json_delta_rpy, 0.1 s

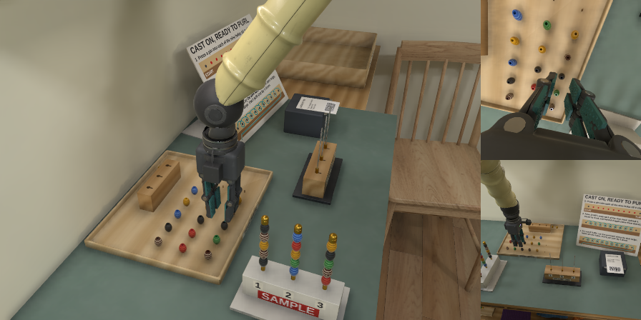R 763 -64 879, 0 0 -100, -100 -9 0, 26. Base. Camera 454 513 1443, 35 -75 -57, -91 -42 0

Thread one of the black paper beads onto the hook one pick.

{"arm": {"position": {"x": 0.9, "y": 0.1, "z": -8.9}}}
